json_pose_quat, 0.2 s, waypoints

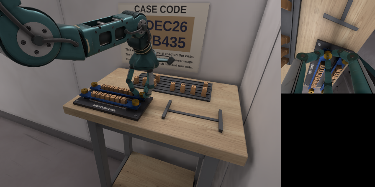R 494 207 52, -7 -5 -100, -82 -56 9, 26, tips 0 -22 153, 18 10 152, -19 11 152. Base. Camera 275 -286 354, 34 80 -50, 92 -40 -1
{"arm": {"position": [0.494, 0.207, 0.052], "rotation": [0.039, 0.884, -0.465, -0.019], "gripper": 0.026, "thumb": [0.000, -0.022, 0.153], "index": [0.018, 0.010, 0.152], "middle": [-0.019, 0.011, 0.152]}, "base": [0.000, 0.000, 0.000]}

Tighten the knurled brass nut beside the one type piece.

{"arm": {"position": [0.493, 0.207, 0.051], "rotation": [0.037, 0.944, -0.328, -0.014], "gripper": 0.028, "index": [0.020, 0.011, 0.152], "middle": [-0.020, 0.011, 0.152]}, "base": [0.000, 0.000, 0.001]}
